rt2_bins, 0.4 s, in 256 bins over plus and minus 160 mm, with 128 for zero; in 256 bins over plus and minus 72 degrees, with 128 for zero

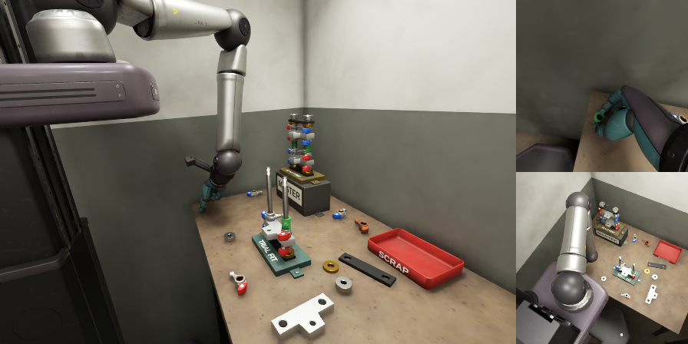R 233 260 19, -41 8 -91, 19 98 0, 8, tips 15 30 124, 16 61 125, 7 44 72, -10 41 63, -21 40 57. Base. Camera 165 -512 372, 33 89 -30, 93 -36 -6

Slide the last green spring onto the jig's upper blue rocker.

0 137 119 159 128 128 128 255 128 130 128 128 127 128 128 128 125 127 128 125 128 128 126 128 128 128
